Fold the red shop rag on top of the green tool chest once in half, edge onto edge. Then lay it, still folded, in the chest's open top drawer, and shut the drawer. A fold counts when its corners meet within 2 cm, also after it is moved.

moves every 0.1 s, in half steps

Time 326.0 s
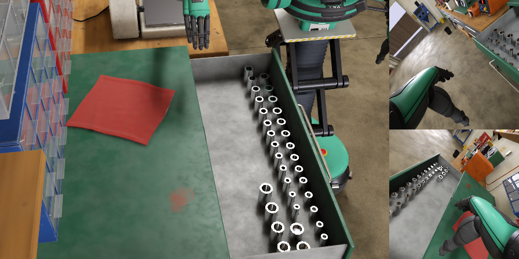C547 R509723555499600500512500401096t515488623i521606624m504606625r487607622l472604602e497733638 L638725509500600499487501599096t515512623i521394624m504394625r487393622l472396602e699711579

hold
Rm500498500
Ri498500500m500481499r500489501l500498501
Ri496500500m500456485r500458494l502476507
Ri495500500m502446462r502437467l506446496
Rm502461457r503452448l507440467
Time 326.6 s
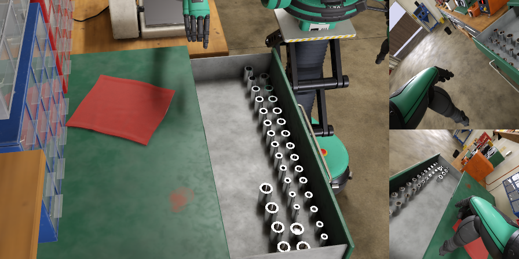C547 R509723555499600500512500401080t515488623i517606624m504559607r488560612l474574609e497733638 L638725509500600499487501599096t515512623i521394624m504394625r487393622l472396602e699711579

Ri498500500m502484471l505464455
Rl501491466
Rm500499494l500501485
R500500500i500499500m500500495r500500495
R487504501500498503500t500506502i500494502l500501498
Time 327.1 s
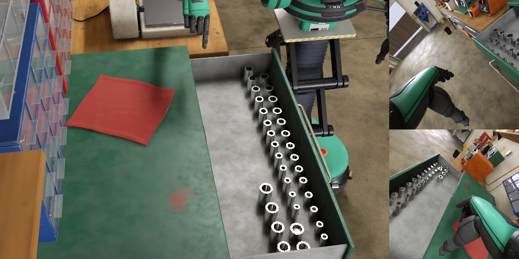C547 R509723555499600500512500401071t515488623i515605624m506543575r490540569l479538561e497733638 L638725509500600499487501599096t515512623i521394624m504394625r487393622l472396602e699711579

R464510503498496507500t500511501i500489501
R435516502495492510500t500511501i500485501
R408524503494488514500t500511500i500489500
R389530503495484518500t500511500i500490500
R381534506495484521500t500511500i500489500
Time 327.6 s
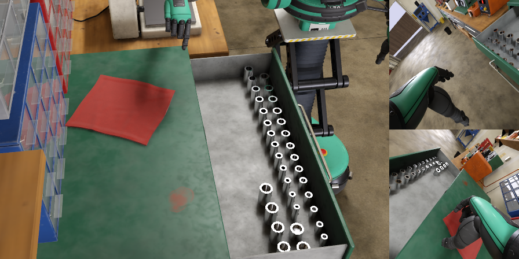C547 R490729556490599497520499402046t515504625i515587626m506543574r490540566l478539560e498736641 L638725509500600499487501599096t515512623i521394624m504394625r487393622l472396602e699711579

R379532504492484521500t500511500i500489500
R378534505492484521500t500510500i500494500
R378534505493482522500t500509500i500495500
R378534505493482522500t500502499i500494499l501500499
R385532504493484522500t500512498i501482497m500500498r500501498l501500498
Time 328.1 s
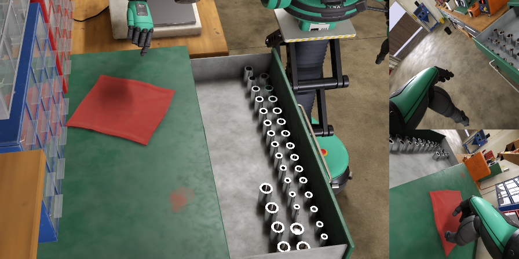C547 R458737557474596488536498407025t515519624i515574625m506543574r490540566l479539560e498737640 L638725509500600499487501599096t515512623i521394624m504394625r487393622l472396602e699711579

R392528503493486519500t500502500i500499500m500500501r500501500l501500500
R415522502495488515500t500508499i500495499m500500499r500500499l500500499
R440514503495492513500t500496501i499508501m500500501r500500501l500500501
R466508501
hold
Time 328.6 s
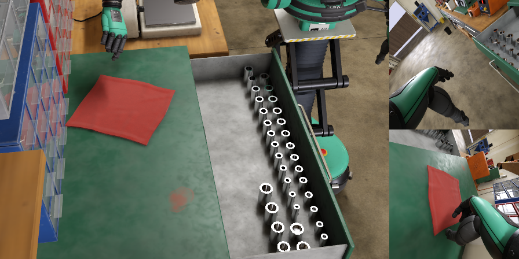C547 R438743558464592482544499410020t515522624i515571625m506543574r490540566l479539559e497734636 L638725509500600499487501599096t515512623i521394624m504394625r487393622l472396602e699711579

R499498499500500503500
hold
hold
R493512498
R483532494
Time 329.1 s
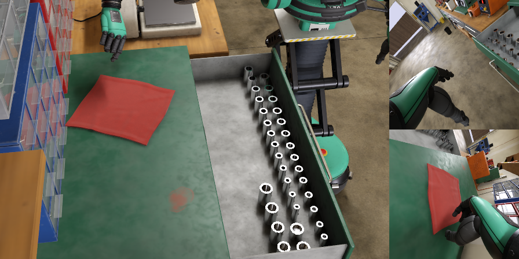C547 R437744557463591482544500410023t515520625i515573625m506543574r490540566l479539560e497734636 L638725509500600499487501599096t515512623i521394624m504394625r487393622l472396602e699711579

R471552489500502500500
R465566486e499492493
R467566487500502500500
R474558489
R485546492
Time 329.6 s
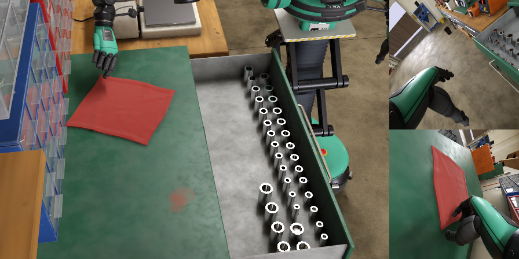C547 R430759554463591483543500410023t515520625i515573625m506543574r490540566l479539560e497733633 L638725509500600499487501599096t515512623i521394624m504394625r487393622l472396602e699711579

R494536497
R500522500
hold
hold
hold
R500506500t501503500i500498500
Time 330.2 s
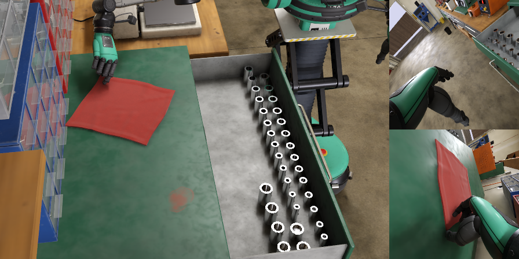C547 R429763553463591482543500410023t514520625i515573625m506543574r490540566l479539560e497734633 L638725509500600499487501599096t515512623i521394624m504394625r487393622l472396602e699711579

R500506497t501508499i501495500
R502506496t502513498i502490499m500500497r500500497l500500497
R500506494t502516496i502486497
R502506496t502513497i502487497m500500497r500500497
R502506496t501508498i501491498m500500497r500500497l501501498
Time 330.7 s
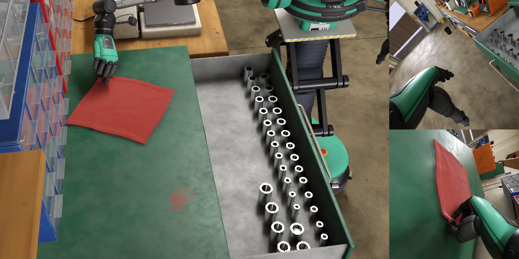C547 R430764552463591482543499410000t516536621i516560623m506543571r490540563l479539557e497734632 L638725509500600499487501599096t515512623i521394624m504394625r487393622l472396602e699711579

R502504496t500504499m500500497l501501498 L499498501
R502504496t500504499i501496499m500500497r500500497l500501498
R502504496t500505499i501496499m500500497r500500497l500500498
R503504494t500506499i500495499m500500497l500500498
R503504494m500500497r500501497l500501498 L499500499
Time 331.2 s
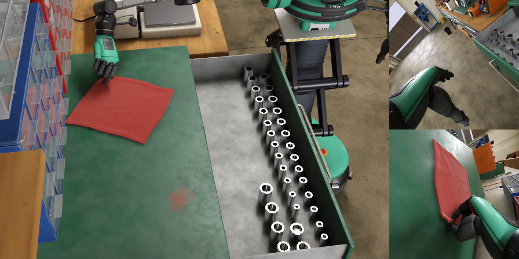C547 R431764551463591482543500410000t516538622i517557623m506543566r491540559l479540553e497733632 L638725509500600499487501599096t515512623i521394624m504394625r487393622l472396602e699711579

R503504494t500506499i501495499m500501498l500501498
R503504494t500507498i501494498m500501498
R502504496m500501499r499501499
R500504497t500507498i501493498m500501499
R502502496r499501499
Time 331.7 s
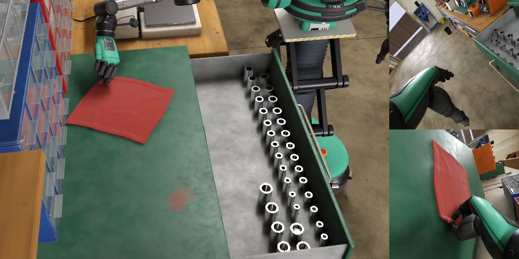C547 R431764550463591482543500410000t516539622i516556623m506545563r490542556l478541551e497733632 L638725509500600499487501599096t515512623i521394624m504394625r487393622l472396602e699711579

R515492489503498500500r500501499
R531478477503494500500t500508498
R546458464503490503500t500506498i501494498l500500499
R553444454501488504500t500502500i500498500
R551436446500486506500t500501500i500499500m500500501r500500501l500500501
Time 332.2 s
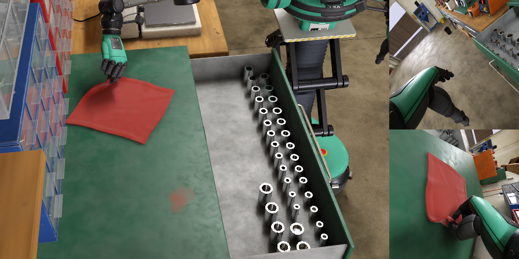C547 R439756543462591481548502413000t516539623i516557624m506545563r490543556l478542551e497732630 L638725509500600499487501599096t515512623i521394624m504394625r487393622l472396602e699711579

R545440440497486508500
R544448433495484510500i500498500m500500502
R547458430497482508500r500500501
R556470428497482506500
R560482429497482506500t500503500i501497499
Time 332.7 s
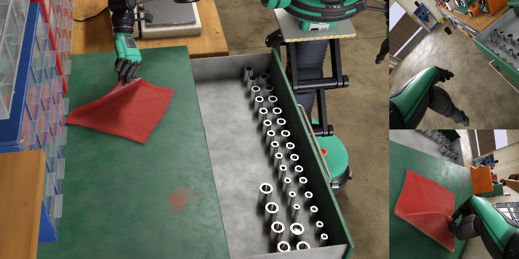C547 R452744525460588473560504420000t516538623i516558625m507545564r490542557l478542552e498724621 L638725509500600499487501599096t515512623i521394624m504394625r487393622l472396602e699711579

R564496437500478506500t500504499i501496498
R565506447503474506500i501496499
R554512462503476503500
R539510475503482500500i500496499
R519506488503492500500i500495499
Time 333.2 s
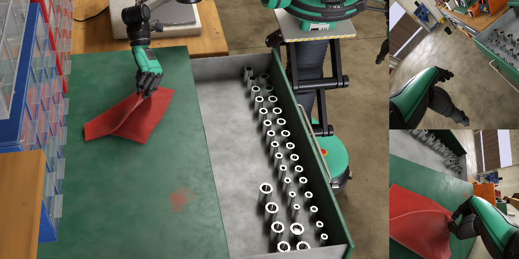C547 R466745512462587467574507433000t516539623i516558625m507545565r490542557l478542552e500719614 L638725509500600499487501599096t515512623i521394624m504394625r487393622l472396602e699711579

Ri500496499
hold
hold
hold
hold
R519492509506494495500
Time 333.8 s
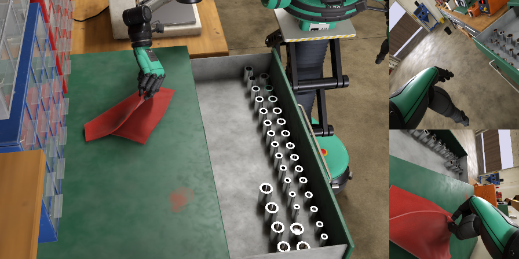C547 R467745512463587468575508434000t516538623i516557625m507545565r490542557l478542552e500719613 L638725509500600499487501599096t515512623i521394624m504394625r487393622l472396602e699711579

R539482522515488489500
R552478534522484483500
R556486544528482477500t500505499i501495498
R543512556529484476500t500507498i501493498m500500499r500500499
R524534562527488479500t500508497i501492497l501500499
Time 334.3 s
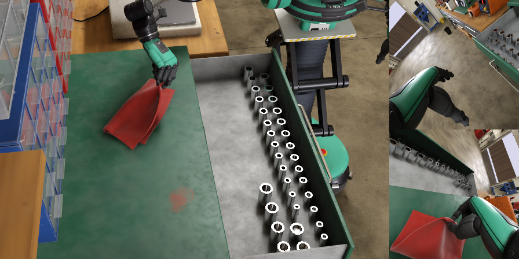C547 R479745523481597483584507447000t516539623i516557625m507545564r490542557l478542552e500717612 L638725509500600499487501599096t515512623i521394624m504394625r487393622l472396602e699711579

R509540554519492483500t500509497i502490497
R502530538513494488500t500510497i502489496m500500499r500501499l500500499
R500516521507496493500t500509497i502491497
Rt499505498i501495498
R501500501501500499500t499503499i500496499
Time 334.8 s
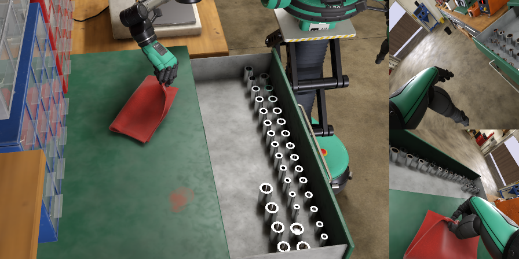C547 R480750530489599490587505451000t517539623i517557625m507545563r490543556l478541551e499720615 L638725509500600499487501599096t515512623i521394624m504394625r487393622l472396602e699711579

Rm500500501r500499501l501500501
Rt499504499
Rm500500502
R500502503r499500501l500500501
R495512513i501495498
R490526525501500501500
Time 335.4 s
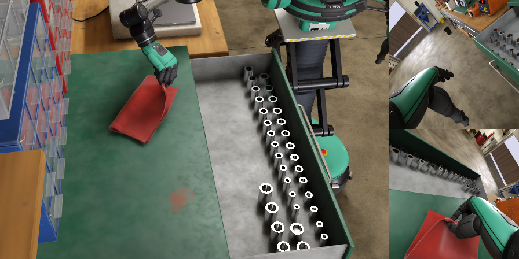C547 R480751531489599491587505451000t516539624i516557625m507545565r490542558l478541552e499720616 L638725509500600499487501599096t515512623i521394624m504394625r487393622l472396602e699711579

R488536535503500500500
R488538535
R491532529503500497500
R495524521504500496500
R498512513
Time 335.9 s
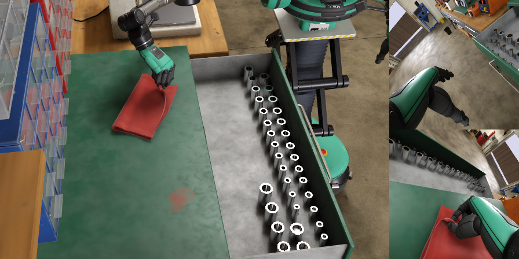C547 R478760539491599493587505451000t516539624i516557625m507545565r489542558l478541553e498726622 L638725509500600499487501599096t515512623i521394624m504394625r487393622l472396602e699711579

hold
R501500501
hold
Rm500499500
R501498499t499499500i500499500m500500502r500500502l501499502
R506496497t499492500i500506500m500497504r500499504
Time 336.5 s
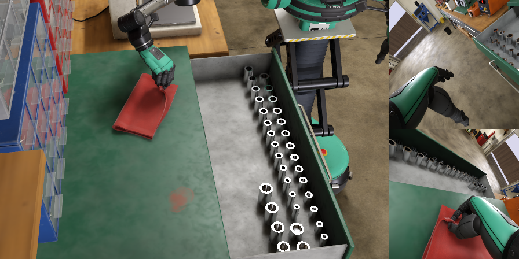C547 R478760539491599494587505451000t516538624i516558625m507544566r490542559l478541554e498726622 L638725509500600499487501599096t515512623i521394624m504394625r487393622l472396602e699711579

R507494496t499488501i499509501m500500504r501498506l501498505
R506494497t499489500i499509500m500500503r500499505
R506496497t499494500i499505500m500500502r500499503l500499504
R506496497t500498500m499500502r500500502l500500502
R506496497m499500502
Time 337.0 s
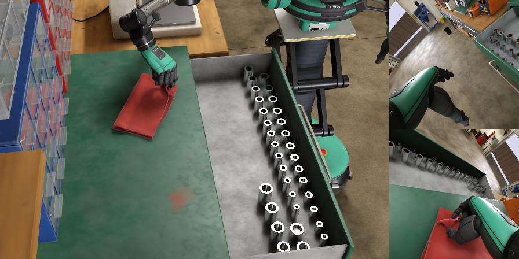C547 R479759538491599494587505451014t515526624i515567625m506543571r490540565l479539559e498726622 L638725509500600499487501599096t515512623i521394624m504394625r487393622l472396602e699711579

R506490497m500500502r500500501
R503472497m500500502
R501454499499504499500t500499500i500501500m500500502
R499450499500518497500
R497458497500534497500t500498500i500501500
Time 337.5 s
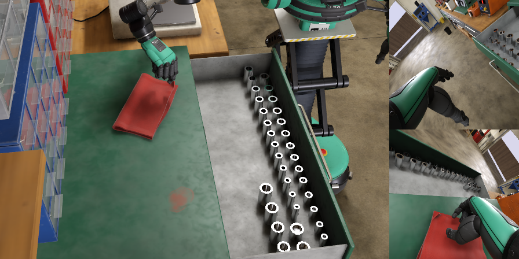C547 R480750538492599494582504444016t515525624i515569625m506543574r490540566l479539559e498725621 L638725509500600499487501599096t515512623i521394624m504394625r487393622l472396602e699711579

R496468496500550497500i500501500
R496476496499558496500t500498500i500502500
R496480496499562496500t500498500e496524531
R495482494499564496500t500497500i500502500e497518530
R495482494499564496500e499516525
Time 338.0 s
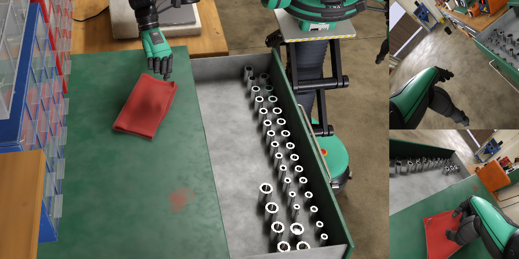C547 R478745536493600498542501409020t515522624i515571625m506543574r490540566l479539559e497730627 L638725509500600499487501599096t515512623i521394624m504394625r487393622l472396602e699711579

R495480494499564496500t500497500i499503500e499512520
R495480494499562496500
R495482494500562494500t500497500i500503500
R496480493499564496500
R495482494499564496500t500498500i500502500
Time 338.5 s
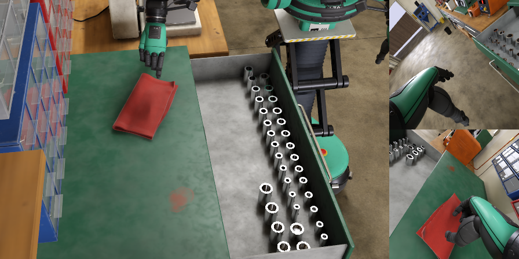C547 R477740535496600500487499401025t515519624i515575625m506543574r490540566l479539559e497732630 L638725509500600499487501599096t515512623i521394624m504394625r487393622l472396602e699711579

R496482496499564496500
R496482496499562496500t501498500i500502500
R496482496499558496500
R496486496499548496500
R499492496500528497500t500499500
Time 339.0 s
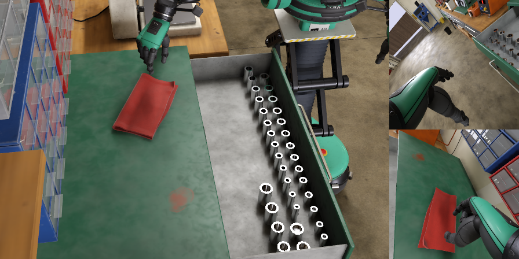C547 R476736534500600499441499419028t515517624i515577625m506543574r490540566l479539559e497730628 L638725509500600499487501599096t515512623i521394624m504394625r487393622l472396602e699711579

hold
hold
R500504503
R503518506
R504540510
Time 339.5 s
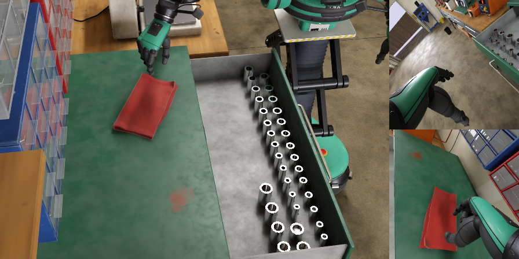C547 R476738534500600500440500420029t515516624i515577625m506543574r490540566l479539559e497730628 L638725509500600499487501599096t515512623i521394624m504394625r487393622l472396602e699711579

R505562514
R506578516e501524543
R508578515e502522538
R505568512
R503554506500502500500
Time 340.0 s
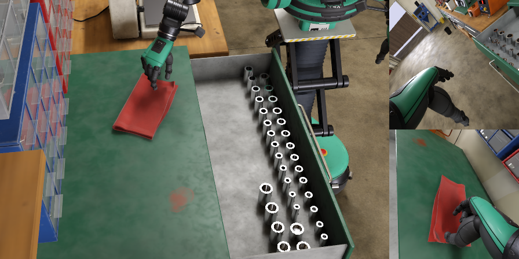C547 R477756537500600500440500420029t515516624i515577625m506543574r490540566l479539559e497736637 L638725509500600499487501599096t515512623i521394624m504394625r487393622l472396602e699711579

R501546501
R501536501e503514506
R500526500e504520504
R500514500e503514500
Re501506501
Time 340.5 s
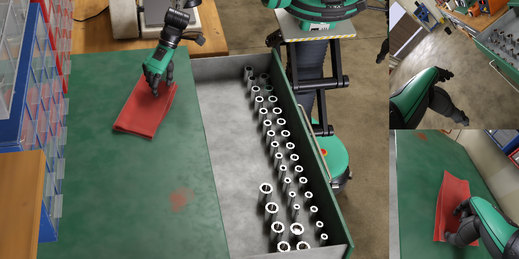C547 R478762537500600499440499420029t515517624i515577625m506543574r490540566l479539559e498740638 L638725510500600499487501599096t515512623i521394624m504394625r487393622l472396602e699711579

hold
hold
R496510498t500502501i500497500
R494510497t500504500i500496500
R493510495t501510499i501491499m500500498r500500498l500500498
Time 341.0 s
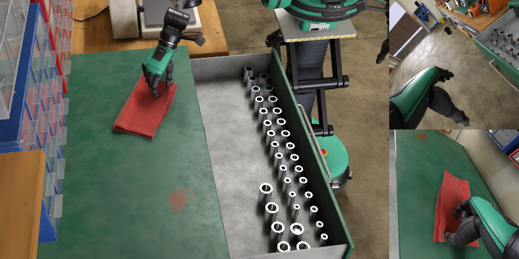C547 R478762537500600499440499420028t515516624i515576625m506543574r490540566l479539559e498740638 L638725509500600499487501599096t515512623i521394624m504394625r487393622l472396602e699711579

R495512494t502516498i502486498m500500497r500500497l501500497
R495510494t501515498i501487498m500500497r500500497
R495510494t501512498i501489498m500500497r500500497l501501497
R493508495t501508498i501492498m500500497r500500497
R493508495t501506499i501493499m500500497r500500497l500500498
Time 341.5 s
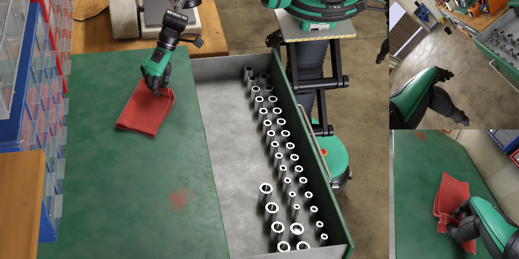C547 R476763535500600500440500420002t516535622i517559623m506543569r490540561l479540555e498739637 L638725509500600499487501599096t515512623i521394624m504394625r487393622l472396602e699711579

R495506494t500506499m500500497r500500497l500500498
R495506494i500495499m500500497l500500498
R495508494t500507499i500494499m500500497r500501497l500501498
R495508494t500508498
R493508495t501509498i501493498m500501498l500501499
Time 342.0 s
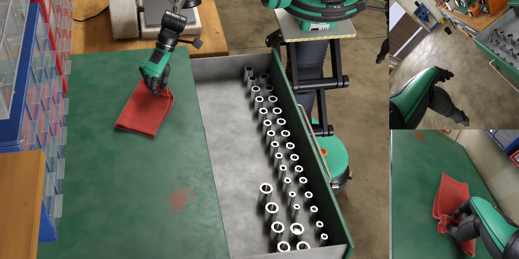C547 R476762534500600500440499420000t515535622i516557623m506543564r490541557l478541552e498738635 L638725509500600499487501599096t515512623i521394624m504394625r487393622l472396602e699711579

R492508494i501493498r500501499l500501499
R492508494m500501499
R495508494t501510498i501492498m500501499r499501499
R496508496r499501499
Rt501511497
Ri502490497r500501500
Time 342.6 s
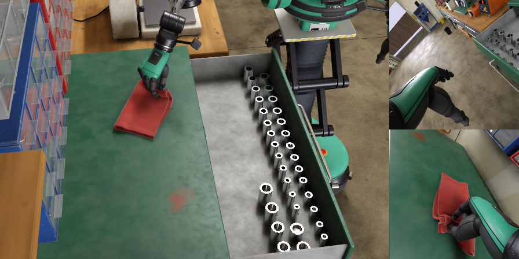C547 R475762533500600500440500420001t515536623i516557624m506545562r490542556l478542551e498737634 L638725510500600499487501599096t515512623i521394624m504394625r487393622l472396602e699711579

R496506498t501511497
R496492498
R497476500t501512496
R499460499i501489496
R500452500t501512496
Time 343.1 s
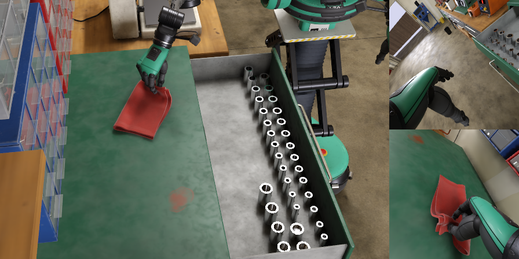C547 R474757533500600500440500420000t515536623i516557624m506545562r490543556l478542551e497736633 L638725509500600499487501599096t515512623i521394624m504394625r487393622l472396602e699711579

R501454501
R501464501
R500480500
hold
hold
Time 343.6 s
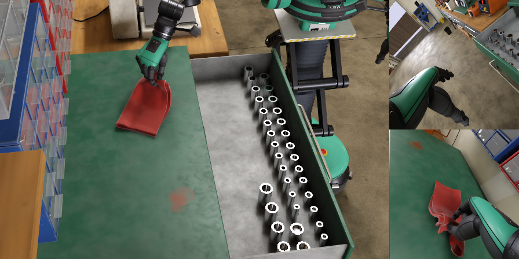C547 R474751533500600500440500420000t515536623i516557624m506545562r490543556l478542551e497735631 L638725509500600499487501599096t515512623i521394624m504394625r487393622l472396602e699711579

hold
hold
R515490487500496500500
R528480472500490500500
R545468454500486500500
R554462443500484500500
